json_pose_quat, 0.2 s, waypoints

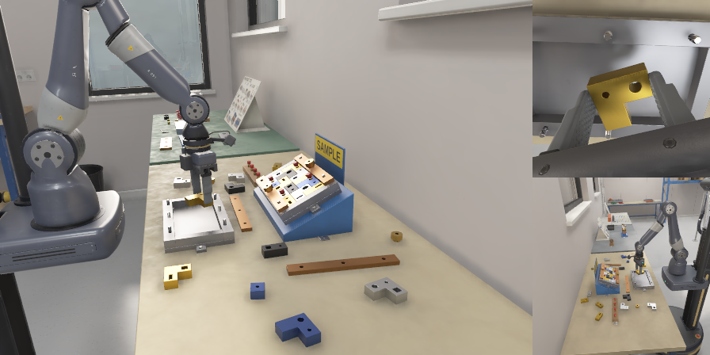R 385 -8 90, 1 0 -100, 33 -95 1, 55. Base. Camera 320 -981 457, 22 92 -32, 97 -25 -3
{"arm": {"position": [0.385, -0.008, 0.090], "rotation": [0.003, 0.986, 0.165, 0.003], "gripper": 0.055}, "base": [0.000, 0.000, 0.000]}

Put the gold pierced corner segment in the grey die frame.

{"arm": {"position": [0.393, 0.056, 0.087], "rotation": [-0.001, 0.997, 0.077, 0.002], "gripper": 0.045}}
